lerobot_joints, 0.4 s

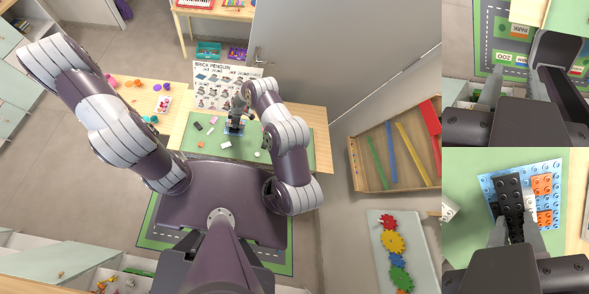R joints -24 63 21 69 -1 27 -64, 478 -1 74, 0 -1 -100, 100 -2 0, 25. L joints 49 14 38 119 0 10 -50, 232 388 209, 0 0 -100, -1 -100 0, 36. Torso joints 843. Base. Camera -2 10 895, 36 6 -93, 16 -99 0
{"right_j1.pos": -24.3, "right_j2.pos": 62.8, "right_j3.pos": 21.3, "right_j4.pos": 68.6, "right_j5.pos": -0.7, "right_j6.pos": 27.4, "right_j7.pos": -64.1, "right_grip.pos": 26, "left_j1.pos": 49.4, "left_j2.pos": 14.0, "left_j3.pos": 37.8, "left_j4.pos": 118.9, "left_j5.pos": -0.1, "left_j6.pos": 9.6, "left_j7.pos": -49.5, "left_grip.pos": 38, "t1.pos": 842.7, "forward.pos": 0.0, "left.pos": 0.0, "turn_left.pos": 0.0}

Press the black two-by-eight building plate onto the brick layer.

{"right_j1.pos": -23.9, "right_j2.pos": 63.4, "right_j3.pos": 21.0, "right_j4.pos": 68.0, "right_j5.pos": -0.2, "right_j6.pos": 27.7, "right_j7.pos": -64.9, "right_grip.pos": 0, "left_j1.pos": 49.3, "left_j2.pos": 14.0, "left_j3.pos": 37.8, "left_j4.pos": 118.9, "left_j5.pos": -0.3, "left_j6.pos": 9.6, "left_j7.pos": -49.3, "left_grip.pos": 38, "t1.pos": 842.6, "forward.pos": -0.1, "left.pos": 0.1, "turn_left.pos": 0.0}
